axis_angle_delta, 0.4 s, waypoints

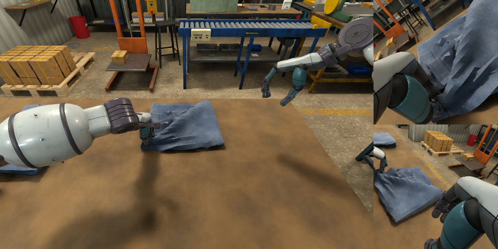R 753 -315 231, -19 22 -96, 76 65 0, 45, tips 21 25 153, 30 90 155, 6 90 155. L 720 163 44, 0 0 -100, -100 0 0, 0, tips 21 -47 153, 30 -66 156, 6 -66 153. Base. Head 0 43. Camera 221 0 592, 73 0 -68, 0 -100 0

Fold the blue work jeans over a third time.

right position: 0.0 0.1 0.0; gripper: 4.4; thumb: 0.0 0.0 0.0; index: 0.0 -0.1 0.0; middle: 0.0 -0.1 -0.1
left position: 0.0 0.0 0.0; rotation: 0.84 -0.24 0.48 0.6; gripper: 4.3; thumb: 0.0 2.0 0.0; index: 0.0 -2.3 -0.2; middle: 0.0 -2.3 0.1
